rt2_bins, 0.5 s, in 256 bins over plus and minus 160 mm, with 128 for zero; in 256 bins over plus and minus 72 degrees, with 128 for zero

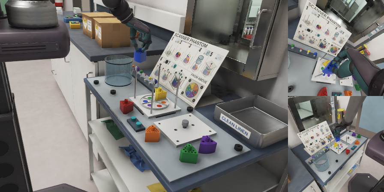R 466 113 1042, 6 0 -100, 98 -17 6, 7, tips 15 34 124, 24 56 126, 7 57 125, -10 42 56, -22 42 51. Base. Camera 48 -814 1317, 39 81 -44, 91 -41 6

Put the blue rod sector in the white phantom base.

0 138 100 56 128 128 100 255 128 128 128 128 128 128 128 128 128 128 128 128 128 128 128 128 128 128
